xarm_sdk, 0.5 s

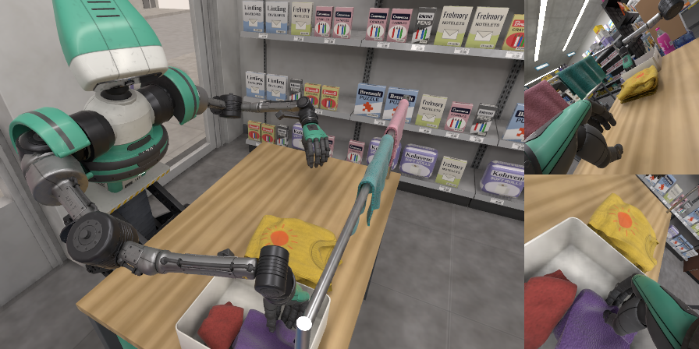R 651 -202 44, 0 -30 -95, 1 95 -30, 8, tips 16 37 123, 21 60 125, 4 60 125, -13 56 122, -28 57 109. L 530 335 117, 23 -35 -91, -51 75 -42, 34, tips 14 -23 124, 21 -72 126, 4 -71 126, -13 -72 122, -28 -74 109. Base. Camera 810 -545 666, -39 74 -55, 89 46 -2
right.set_servo_cartesian([651.0, -201.8, 43.7, -162.3, 0.4, 179.4])
right.set_gripper_position(70)
right.move_thumb(15.6, 37.4, 123.0)
right.move_index(21.3, 60.2, 125.0)
right.move_middle(3.8, 60.4, 125.0)
right.move_ring(-12.8, 55.7, 121.7)
right.move_little(-27.7, 57.5, 109.3)
left.set_servo_cartesian([530.4, 335.3, 116.6, -155.2, -0.5, -145.7])
left.set_gripper_position(300)
left.move_thumb(14.4, -22.6, 124.3)
left.move_index(21.0, -71.6, 125.7)
left.move_middle(4.3, -71.3, 125.6)
left.move_ring(-12.7, -72.4, 121.8)
left.move_little(-27.9, -73.7, 109.4)
base.move(0.0, 0.0, 0.0)

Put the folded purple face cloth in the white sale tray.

right.set_servo_cartesian([651.5, -201.5, 36.2, -163.4, 0.5, 179.3])
right.set_gripper_position(0)
right.move_thumb(15.8, 43.4, 120.9)
right.move_index(21.0, 55.6, 123.6)
right.move_middle(3.9, 58.0, 124.0)
right.move_ring(-12.7, 56.2, 121.6)
right.move_little(-27.8, 57.4, 109.3)
left.set_gripper_position(301)
left.move_thumb(14.5, -22.4, 124.3)
left.move_index(20.9, -71.6, 125.7)
left.move_middle(4.4, -71.4, 125.5)
left.move_ring(-12.7, -72.5, 121.8)
left.move_little(-27.9, -73.1, 109.4)
base.move(0.1, 0.0, 0.0)
